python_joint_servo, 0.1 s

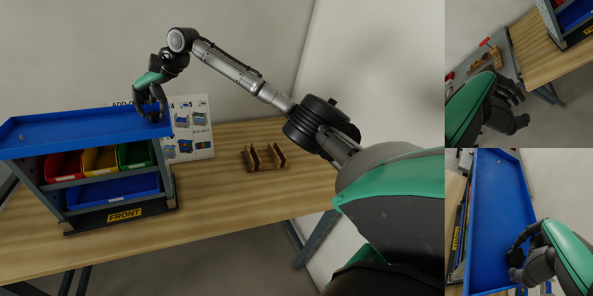R joints 73 38 -51 79 77 -74 -10, 602 -159 356, 2 4 -100, 75 66 4, 24, tips 10 20 124, 20 73 126, 6 45 69, -10 42 62, -22 41 56. L joints -6 57 31 115 69 -86 -5, 404 435 301, -3 1 -100, -98 22 4, 22, tips 15 -28 125, 22 -65 125, 4 -65 125, -13 -65 121, -28 -67 109. Torso joints 365. Base. Head -34 38. Camera 83 -48 634, 64 -44 -63, -56 -83 1
right.servo_j([1.276, 0.669, -0.894, 1.374, 1.342, -1.291, -0.168])
right.gripper.move(0.024)
right.move_thumb(0.010, 0.020, 0.124)
right.move_index(0.020, 0.073, 0.126)
right.move_middle(0.006, 0.045, 0.069)
right.move_ring(-0.010, 0.042, 0.062)
right.move_little(-0.022, 0.041, 0.056)
left.servo_j([-0.109, 1.001, 0.546, 2.003, 1.203, -1.501, -0.093])
left.gripper.move(0.022)
left.move_thumb(0.015, -0.028, 0.125)
left.move_index(0.022, -0.065, 0.125)
left.move_middle(0.004, -0.065, 0.125)
left.move_ring(-0.013, -0.065, 0.121)
left.move_little(-0.028, -0.067, 0.109)
torso.move(0.365)
base.move(0.000, 0.000, 0.000)
head.move(-0.589, 0.662)

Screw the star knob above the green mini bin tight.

right.gripper.move(0.013)
right.move_thumb(-0.006, 0.028, 0.124)
right.move_index(0.034, 0.065, 0.126)
left.gripper.move(0.021)
